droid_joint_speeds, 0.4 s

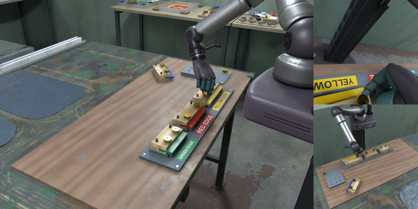R joints 53 71 47 89 -36 77 -143, 410 -130 62, 0 0 -100, -86 51 0, 9, tips 15 30 124, 15 63 125, 7 44 71, -10 40 63, -21 39 57. Torso joints 778. Base. Camera -96 808 602, 55 -67 -50, -77 -64 1

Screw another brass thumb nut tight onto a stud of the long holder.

[0.50, -0.10, -0.03, 0.30, 0.63, -0.86, 0.96, 1.00, 0.003, 0.002, -0.001, 0.000, 0.000, 0.000, 0.000, 0.000, -0.008, 0.000, 0.001, -0.007, 0.001, 0.000, -0.004, 0.000, 0.000, 0.000, 0.000]
